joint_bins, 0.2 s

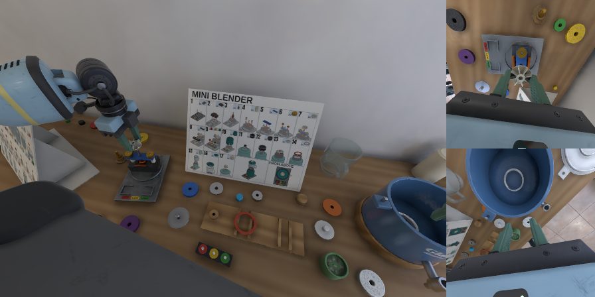R joints 123 65 -90 112 -86 93 77, 463 -336 215, 1 1 -100, -50 -87 -1, 38. L joints 112 78 -86 109 -91 88 -49, 441 437 161, 0 -1 -100, 99 17 0, 40. Torso joints 394. Base. Head 22 48. Camera 192 30 556, 62 25 -74, 37 -93 0

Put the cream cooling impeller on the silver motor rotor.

128 128 128 128 128 128 128 87 123 126 126 127 124 123 129 74 128 128 128 128 128 128
